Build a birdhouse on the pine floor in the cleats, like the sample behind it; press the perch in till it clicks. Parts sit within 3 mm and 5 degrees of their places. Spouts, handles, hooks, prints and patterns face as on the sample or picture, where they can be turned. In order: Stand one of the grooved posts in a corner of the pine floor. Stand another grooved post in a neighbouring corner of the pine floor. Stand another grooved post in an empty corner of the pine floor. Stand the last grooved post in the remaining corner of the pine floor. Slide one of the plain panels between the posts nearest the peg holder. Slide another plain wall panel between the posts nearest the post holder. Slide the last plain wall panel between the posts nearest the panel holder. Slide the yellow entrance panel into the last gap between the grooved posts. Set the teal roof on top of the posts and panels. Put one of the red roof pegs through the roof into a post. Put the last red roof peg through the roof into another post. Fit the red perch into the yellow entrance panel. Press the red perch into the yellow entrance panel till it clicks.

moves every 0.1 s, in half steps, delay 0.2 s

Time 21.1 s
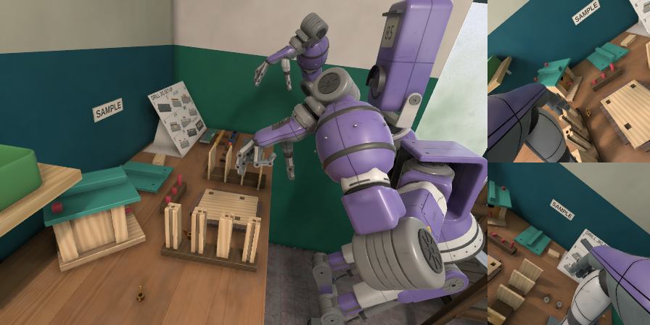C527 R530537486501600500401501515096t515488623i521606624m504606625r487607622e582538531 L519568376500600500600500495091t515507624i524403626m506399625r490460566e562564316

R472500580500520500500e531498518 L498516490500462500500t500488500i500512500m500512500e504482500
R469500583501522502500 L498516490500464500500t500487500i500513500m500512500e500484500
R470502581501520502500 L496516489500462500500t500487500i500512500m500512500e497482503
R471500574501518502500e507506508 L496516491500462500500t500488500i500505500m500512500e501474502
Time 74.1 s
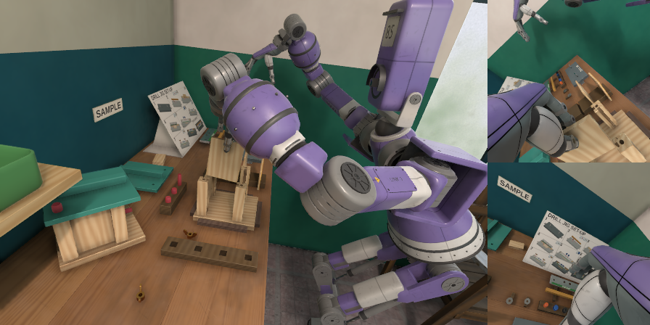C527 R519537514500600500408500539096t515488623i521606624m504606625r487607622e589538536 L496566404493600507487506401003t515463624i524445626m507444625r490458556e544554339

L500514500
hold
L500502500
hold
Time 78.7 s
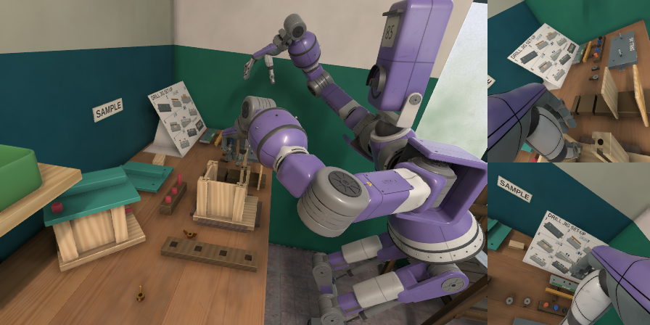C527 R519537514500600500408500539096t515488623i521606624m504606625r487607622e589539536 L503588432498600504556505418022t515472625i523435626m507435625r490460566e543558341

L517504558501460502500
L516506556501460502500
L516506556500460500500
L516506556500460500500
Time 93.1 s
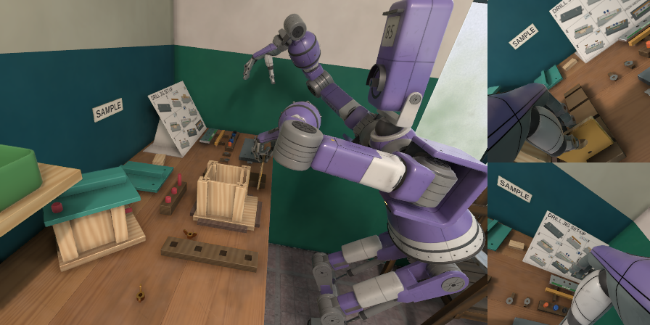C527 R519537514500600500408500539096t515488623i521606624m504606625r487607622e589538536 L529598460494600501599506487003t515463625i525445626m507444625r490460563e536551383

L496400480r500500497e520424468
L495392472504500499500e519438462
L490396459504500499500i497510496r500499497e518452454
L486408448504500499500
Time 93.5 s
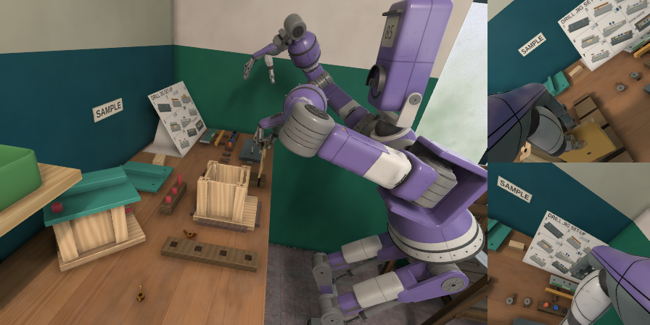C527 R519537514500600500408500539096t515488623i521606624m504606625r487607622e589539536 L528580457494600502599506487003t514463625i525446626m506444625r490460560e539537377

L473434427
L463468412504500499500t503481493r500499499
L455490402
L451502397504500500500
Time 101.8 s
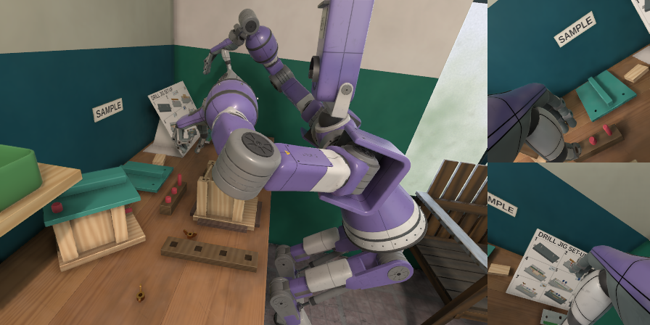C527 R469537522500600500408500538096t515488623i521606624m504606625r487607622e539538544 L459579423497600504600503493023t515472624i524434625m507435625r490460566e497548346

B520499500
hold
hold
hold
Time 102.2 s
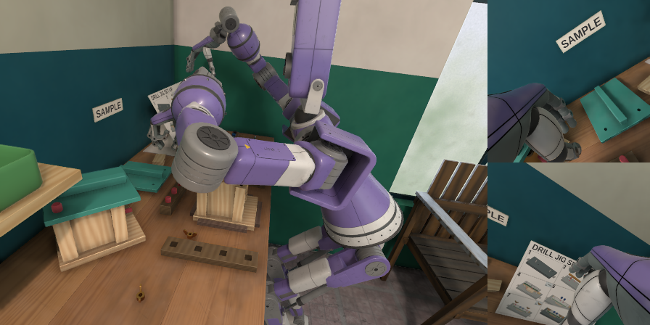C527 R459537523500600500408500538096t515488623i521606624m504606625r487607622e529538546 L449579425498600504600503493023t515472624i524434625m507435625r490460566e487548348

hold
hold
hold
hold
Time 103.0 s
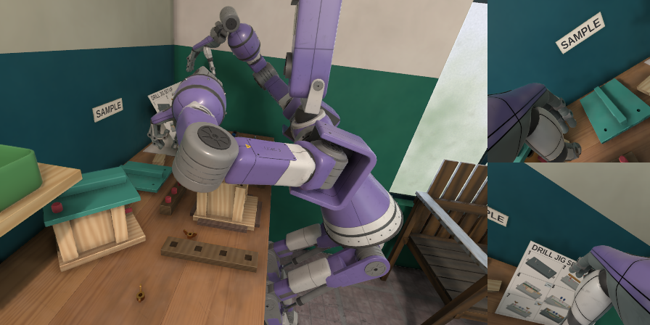C527 R460537523500600500408500538096t515488623i521606624m504606625r487607622e529538546 L450579425497600504599503488025t515473624i524433625m507434625r490460566e487549347

L473526524500538500500
L473526524500538500500
L473528524500540500500
L473526524498538501500
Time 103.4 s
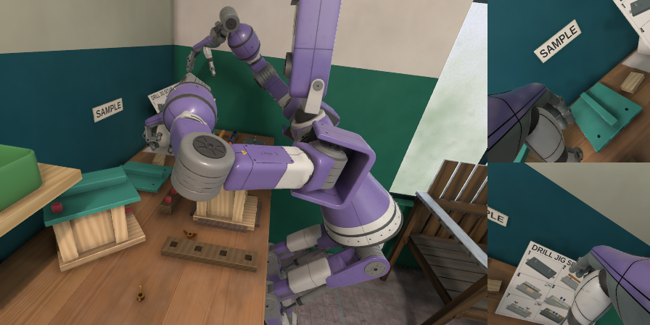C527 R460537523500600500408500538096t515488623i521606624m504606625r487607622e529538546 L444584430499600503593503464037t515479624i524427625m507427625r490460566e486554347

L472524522499538503500e493516509
L473526524501540502500e492516512
L474526521500538500500
L475528523500538500500
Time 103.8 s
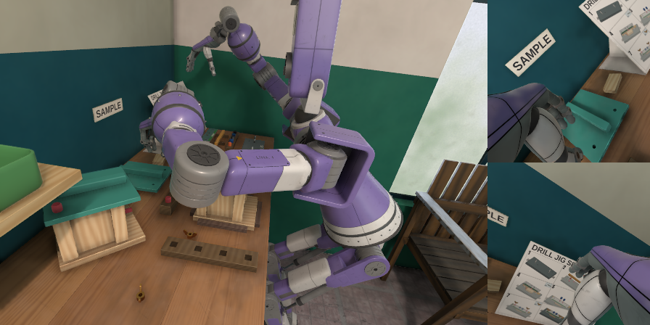C527 R460537523500600500408500538096t515488623i521606624m504606625r487607622e529538546 L439590435499600503579503439037t515479624i524427625m507427625r490460566e484558350

L473524524498538501500
L473526524498538501500
L473526524498540501500
L473528524501540502500
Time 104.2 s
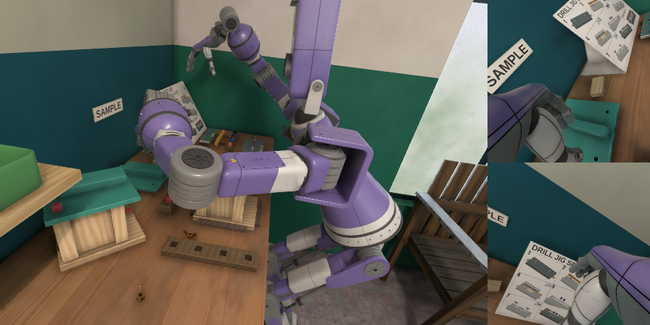C527 R460537523500600500408500538096t515488623i521606624m504606625r487607622e529539545 L432596440500600502556501417037t515479624i524427625m507427625r490460566e481563355

L473526524501540502500
L473528524498540501500
L473526524498540501500
L473528524498538501500
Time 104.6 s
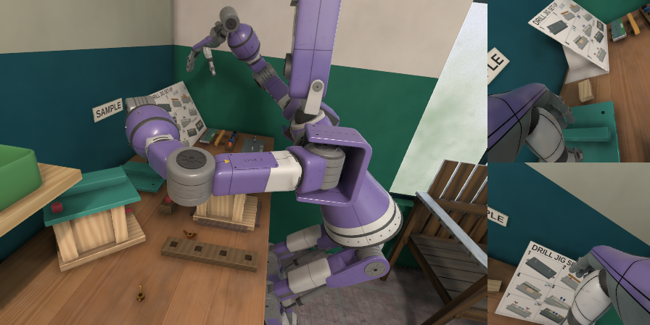C527 R460537523500600500408500538096t515488623i521606624m504606625r487607622e529539545 L427601445500600502530501405037t515479624i524427625m507427625r490460566e478567365

L472526522499538503500
L472526522499538503500
L476522520498534501500
L482518516498526501500
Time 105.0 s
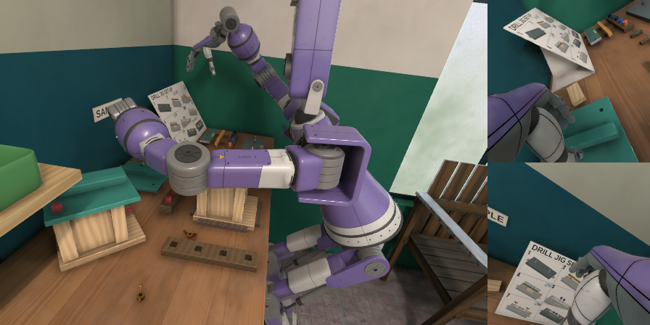C527 R460537523500600500408500538096t515488623i521606624m504606625r487607622e529539545 L422606449500600501506501400037t515479624i524427625m507427625r490460566e475569381

L490510508498514501500
hold
hold
L497500499501500502500
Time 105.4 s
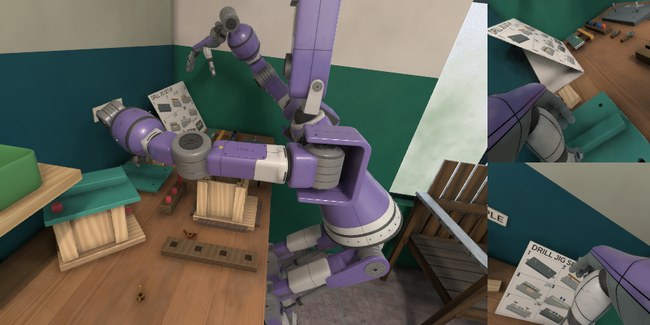C527 R460537523500600500408500538096t515488623i521606624m504606625r487607622e529539545 L419610452501600500491500400037t515479624i524427625m507427625r490460566e475568392

hold
hold
L500508500
L500518500
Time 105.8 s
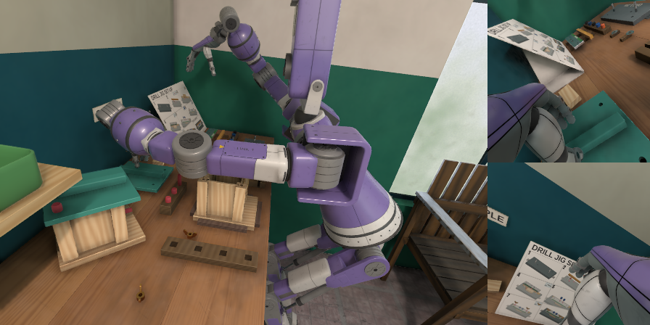C527 R460537523500600500408500538096t515488623i521606624m504606625r487607622e529539545 L419610452500600500490500400037t515479624i524427625m507427625r490460566e475568391

L498530501
L498538501t500498500i500502500m500503500
L500534500t500496500i500504500m500505500
L500524500i500504500e500502504
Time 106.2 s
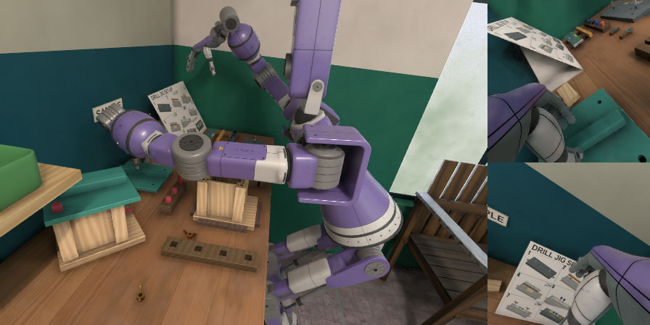C527 R460537523500600500408500538096t515488623i521606624m504606625r487607622e529539545 L418615452500600500491500400037t515479624i524427625m507427625r490460566e476571392

L500512500t500496500i500504500m500505500e498496505
Lt500497500i500504500m500505500e500498504
Lt500497500i500504500m500505500
Lt500497500i500504500m500505500
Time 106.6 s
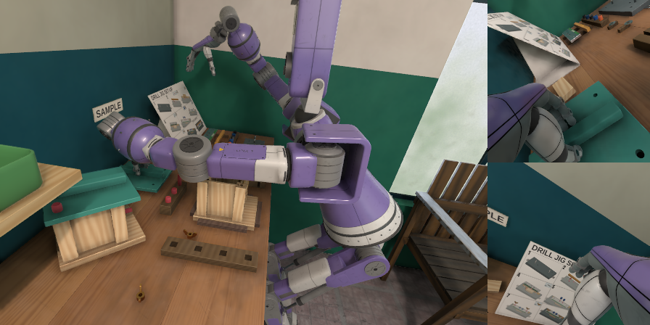C527 R460537523500600500408500538096t515488623i521606624m504606625r487607622e529538546 L418618452500600500490500400027t515475624i524432625m507433625r490460566e476572392

L500502500t500497500i500504500m500505500
Lt500497500i500504500m499500500
Lt500501500i500504500
hold
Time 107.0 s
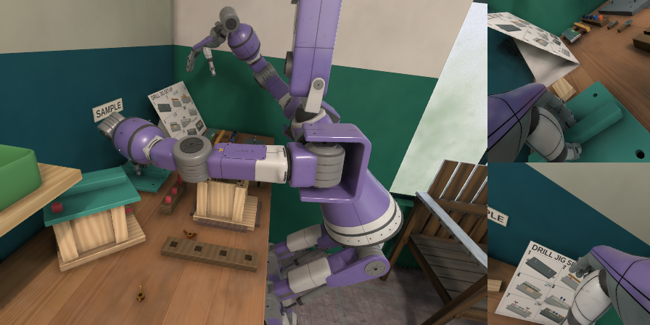C527 R460537523500600500408500538096t515488623i521606624m504606625r487607622e529538546 L418618453500600500491500400020t515472624i524437625m507437626r490460566e476572392

L500498500t500492498i499503499m500506498r500500499
L500488500t501483495i498507497m500510496r500500497
L500474500t502477493i498510496m500512495
L500444500500500500500i498510496r500500497
L500420500r500500497
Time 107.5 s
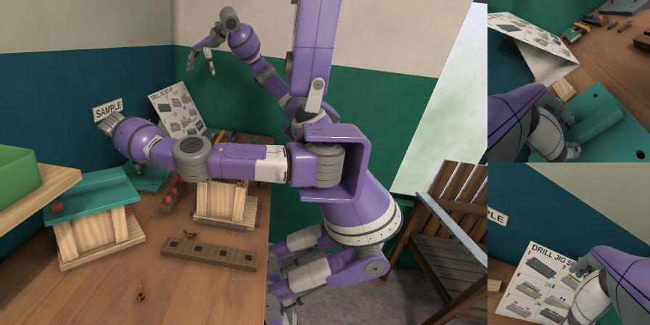C527 R460537523500600500408500538096t515488623i521606624m504606625r487607622e529538546 L418615452500600500491500400017t516470624i523438625m506439625r490460563e476571392

L501400502i499510497
L501396502r500500497
L500392500r500500497
L502398499
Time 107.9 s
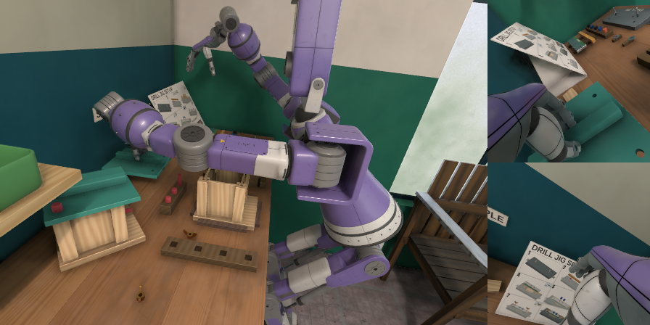C527 R460537523500600500408500538096t515488623i521606624m504606625r487607622e529538546 L418598453500600500491500400017t516470624i524438625m506439625r490460561e476561394

L503418501r500499498
L502438499e525440574
L504464499e525454568
L504480500r500499499e515476537
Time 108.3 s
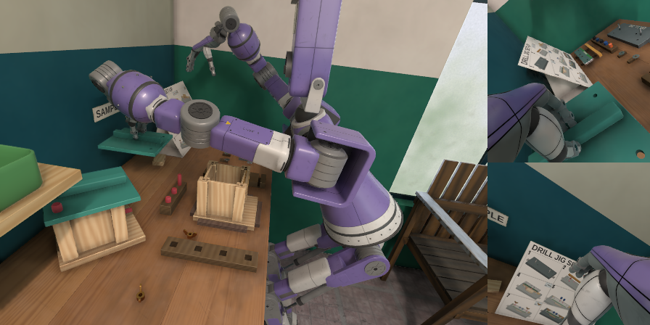C527 R460537523500600500408500538096t515488623i521606624m504606625r487607622e529538546 L418580452500600500491500400017t516470624i524439625m506439625r490459558e479549404

Le504494511
hold
Lr500499499
hold
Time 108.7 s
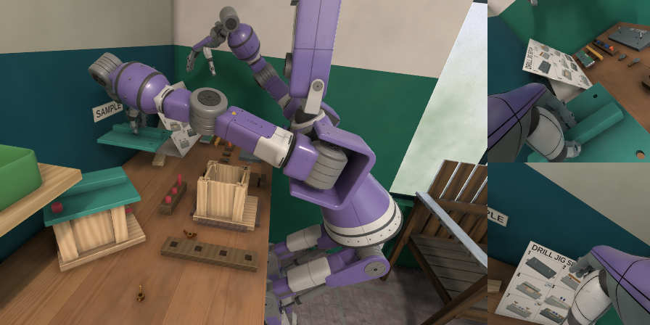C527 R460537523500600500408500538096t515488623i521606624m504606625r487607622e529538546 L418579452500600500491500400017t516470624i524439625m506439625r490458557e481546409

hold
hold
B495500500
B483500499
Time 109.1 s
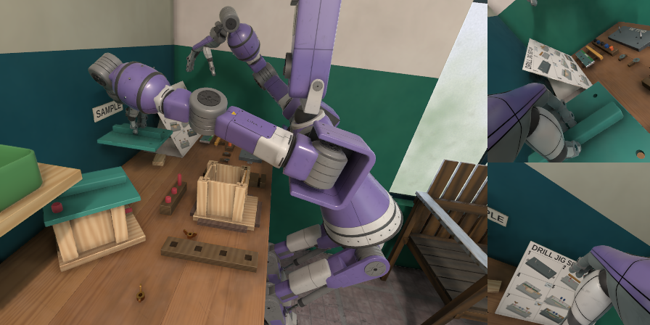C527 R460537523500600500408500538096t515488623i521606624m504606625r487607622e529538546 L418579452500600500491500400017t516470624i524439625m506439625r490457556e481546409

B467500499
B455500499
B452500499
B459500498
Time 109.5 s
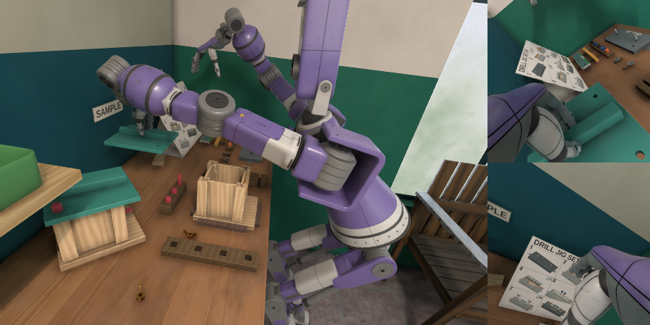C527 R475537522500600500408500538096t515488623i521606624m504606625r487607622e541538544 L433579451500600500490500400017t516470624i524439625m506439625r490457556e492546408

B474500499
hold
hold
hold
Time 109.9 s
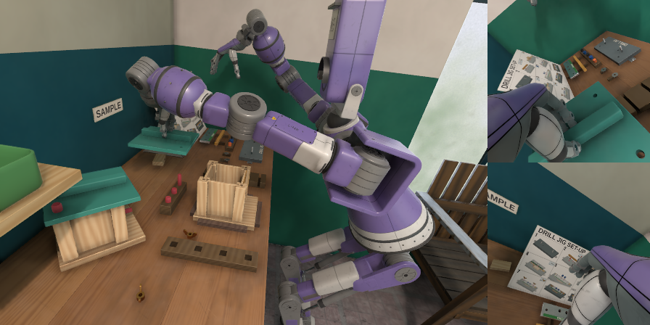C527 R485537520500600500408500539096t515488623i521606624m504606625r487607622e554538543 L443579450499600500490500400017t516470624i524439625m506439625r490457556e505546407

hold
L506494500
hold
hold
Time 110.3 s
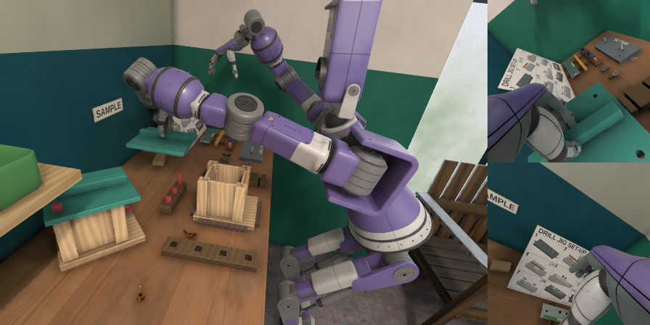C527 R483537521500600500408500539096t515488623i521606624m504606625r487607622e553538543 L442579450500600500490500400017t516470624i524439625m506439625r490457556e504546407

L496496500500494500500e483520451
L503496497500488500500e469538405
L507496491500486500500
L510500492500484500500
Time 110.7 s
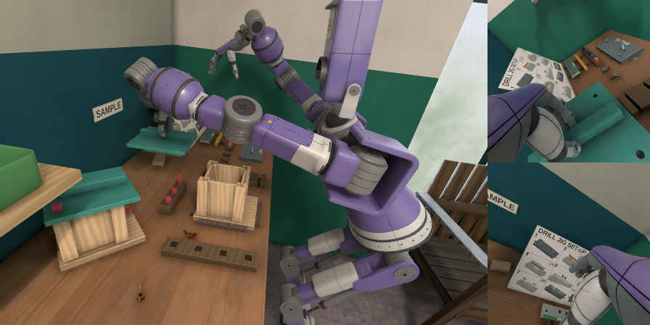C527 R483537521500600500408500539096t515488623i521606624m504606625r487607622e553538543 L442579450500600500495500400017t516470624i524439625m506439625r490457556e501550397

L510496494502474499500
L513496490502466499500
L514496486502462499500
L515496488500460500500
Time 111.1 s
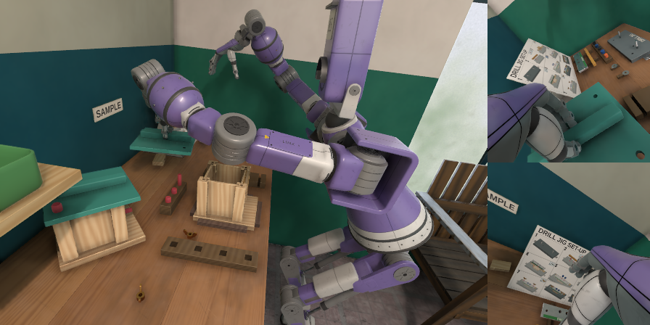C527 R483537521500600500408500539096t515488623i521606624m504606625r487607622e553538543 L444579448500600500515500401017t516470624i524439625m506439625r490457556e499555383

L515496490500460500500
L513496490500460500500
L513494489502460499500
L513494489502460499500
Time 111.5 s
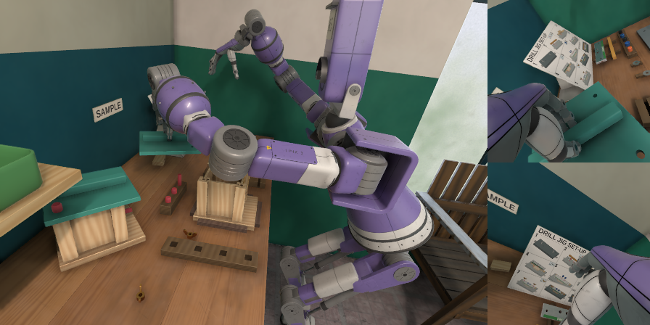C527 R483537521500600500408500539096t515488623i521606624m504606625r487607622e553538543 L447579445500600500543500410017t516470624i524439625m506439625r490457556e499557371

L515496488500460500500
L515496488499460498500
L513496489499460498500
L513496489500460500500
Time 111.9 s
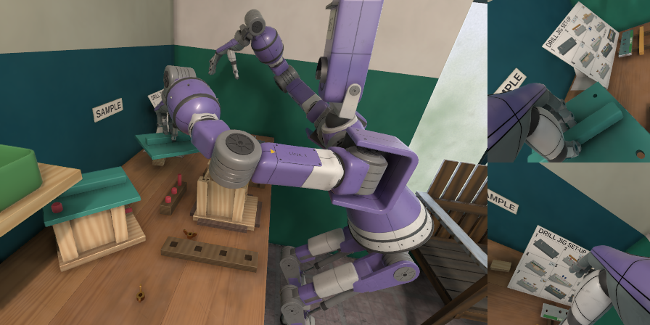C527 R483537521500600500408500539096t515488623i521606624m504606625r487607622e553538543 L449579443500600500564500423017t516470624i524439625m506439625r490457556e501556365

L515496488500460500500
L515496488500460500500
L513496489500460500500e503482492
L513496489500460500500
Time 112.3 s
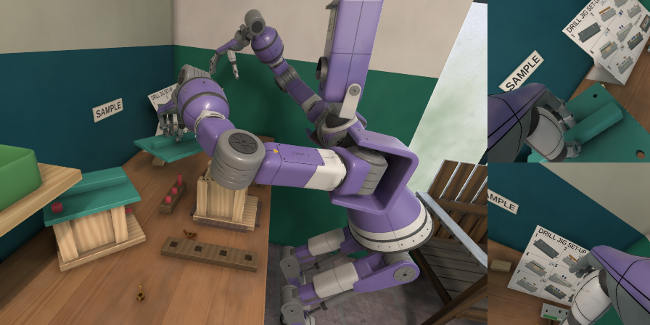C527 R483537521500600500408500539096t515488623i521606624m504606625r487607622e553538543 L452579441500600500583500444017t516470624i524439625m506439625r490457556e502554362

L513494489500460500500
L513496489499460498500
L513496490500460500500
L513496490500462500500e501484508
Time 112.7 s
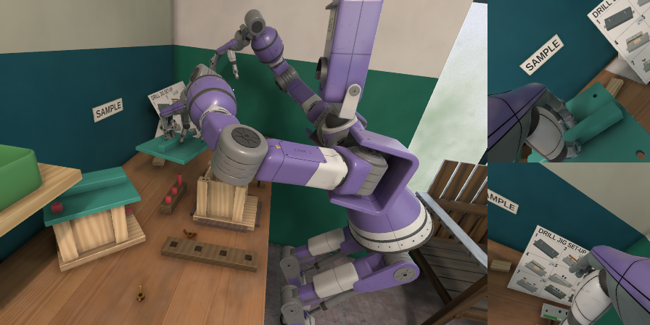C527 R483537521500600500408500539096t515488623i521606624m504606625r487607622e553538543 L454578438500600500596500471017t516470624i524439625m506439625r490457556e502551362

L513496489500462500500e502478510
L515496488499460498500e501476514
L515496488499460498500e500480517
L513496489500460500500e499484520
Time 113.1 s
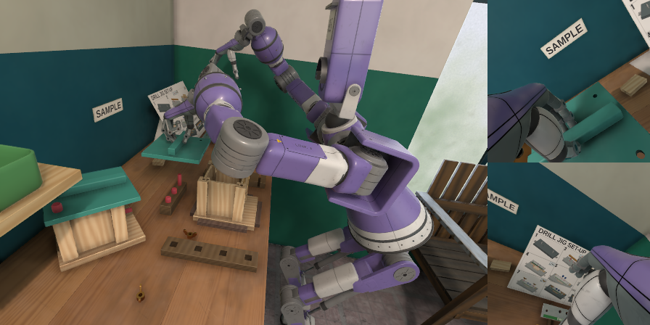C527 R483537521500600500408500539096t515488623i521606624m504606625r487607622e553538543 L457578436500600500600500499017t516470624i524439625m506439625r490457556e502548364

L513496489500460500500e500484517
L513496490500460500500t502478492i499509497m499511496e506466519
L513496489500460500500e509456518
L515496488500460500500e512452519
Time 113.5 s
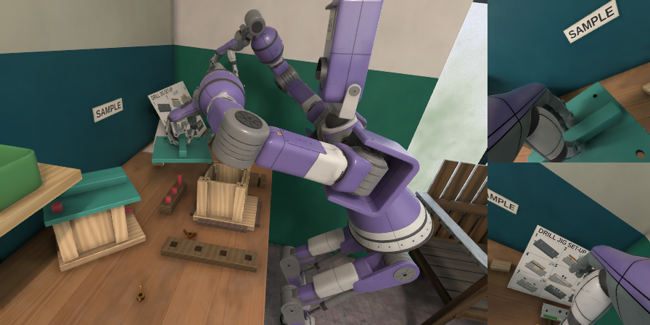C527 R483537521500600500408500539096t515488623i521606624m504606625r487607622e553538543 L460578433500600500595500531017t516470624i524438625m506439625r490457556e503543368

L515496488500460500500e512458519
L513496489499460498500e511462523
L513496489499460498500e510466526
L513494489498460501500e509474522
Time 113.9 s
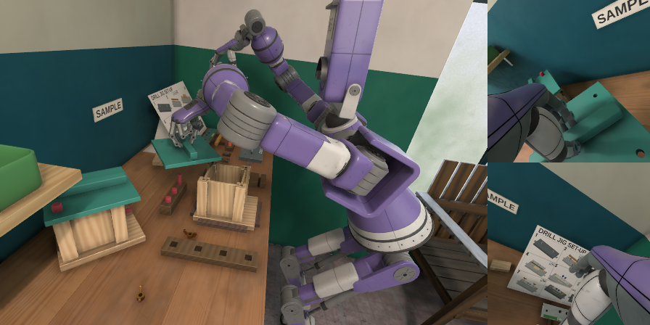C527 R483537521500600500408500539096t515488623i521606624m504606625r487607622e553538543 L463578431500600500584500554016t516470624i525438625m506438626r490457556e505535372

L513496489500462500500e511472522
L515496488500460500500e509478522
L513494489500460500500e507482523
L515498488500460500500e509480522
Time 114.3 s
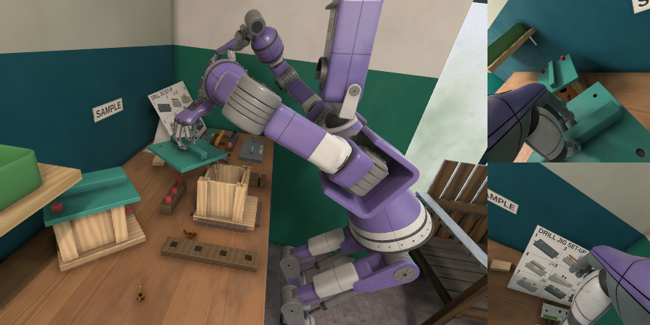C527 R483537521500600500408500539096t515488623i521606624m504606625r487607622e553538543 L466578428500600500562500578016t516470624i525438625m506438626r490457556e507529377

L513496489500460500500e508482520
L513496489499460498500e509482522
L513496489499460498500e511480522
L513496489500462500500e507488517
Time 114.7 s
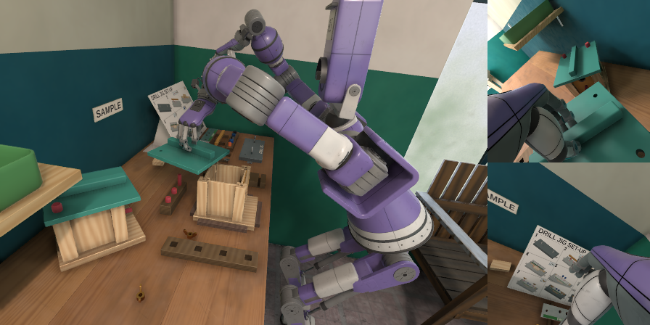C527 R483537521500600500408500539096t515488623i521606624m504606625r487607622e553538543 L468578426500600500540500591016t516470624i525438625m506438626r490457556e508526381

L513496489500466500500e501498508
L509496490500472500500e501498508
L505496496500484500500
hold
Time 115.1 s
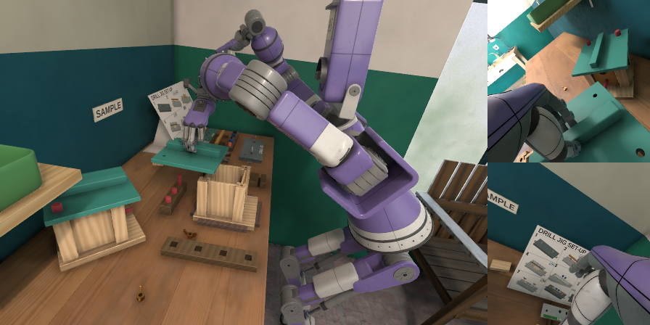C527 R483537521500600500408500539096t515488623i521606624m504606625r487607622e553538543 L470578424500600500516500599016t516470624i525438625m506438626r490457556e509524383

hold
L502498499500500500500
hold
hold
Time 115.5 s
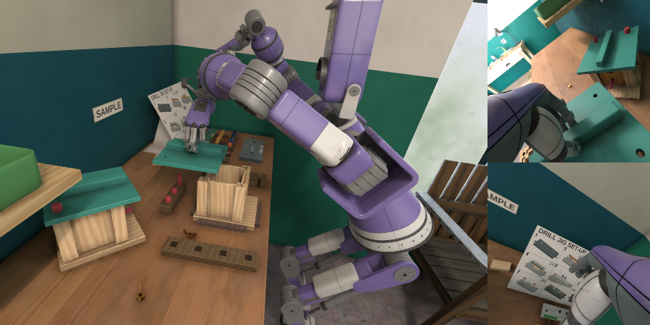C527 R483537521500600500408500539096t515488623i521606624m504606625r487607622e553538543 L471577424500600500514500599016t516470624i525438625m506438626r490457556e509524384

L514500497
L531502492498500501500
L557502486t501479493i498509497m499512494e520468479
L577504482e528458474
L593506478497500499500e526466468
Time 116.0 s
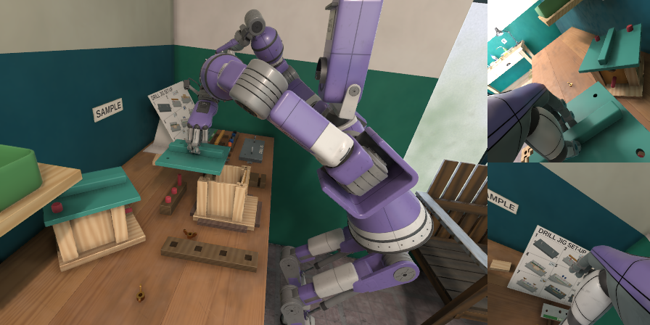C527 R483537521500600500408500539096t515488623i521606624m504606625r487607622e553538543 L475578422500600500514500599016t516470624i525438625m506438626r490457556e511522381

L591510479e518480469
L579508482497500499500e515484477
L559508485e511490485
L538514492
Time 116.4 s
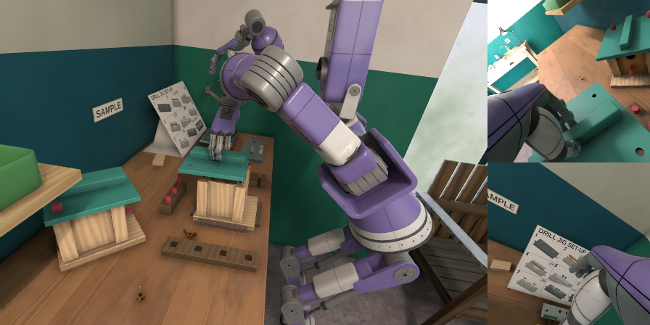C527 R483537521500600500408500539096t515488623i521606624m504606625r487607622e553538543 L493581418499600499514502599017t516470624i524438625m505439625r490457556e515516375

L514520497
L502518499
L500512500
L501506502
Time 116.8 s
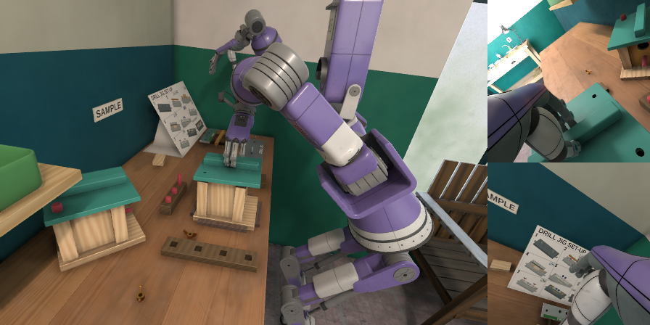C527 R483537521500600500408500539096t515488623i521606624m504606625r487607622e553539543 L499585416500600498514502599016t516470624i524438625m505439625r490457556e515517374

hold
hold
hold
L500496500500504500500
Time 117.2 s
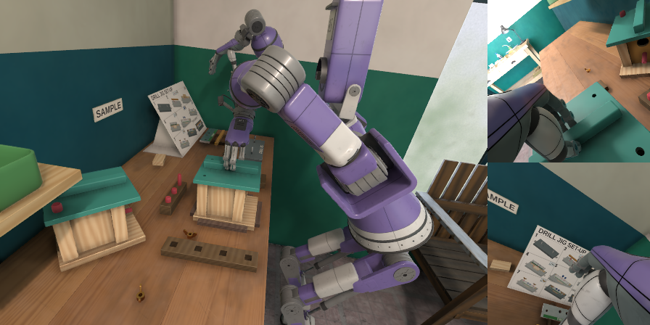C527 R483537521500600500408500539096t515488623i521606624m504606625r487607622e553539543 L499586417500600498514502599016t516470624i524438625m505439625r490457556e515517374

L499498498500506500500
L499502498
L500508500t500484495i499507498m500508497
Lt500494499i500502500m500503499
Lt500501500i500499500m500499500
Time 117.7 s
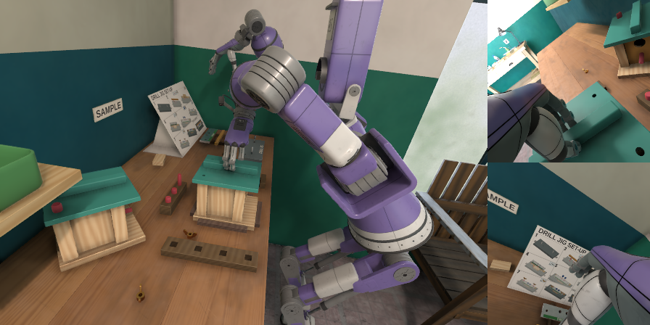C527 R484537521500600500408500539096t515488623i521606624m504606625r487607622e553538543 L499586416499600498516502599016t516470624i524438625m505439625r490457556e515517374

L500502500t500502500i500499500m500499500
Lt500502500i500498500m500498500
Lt500502500i500498500m500498500
L500500500t500505500i500494500m500493500r500501502
L500484500t500508500i500491500m500491500r500501505
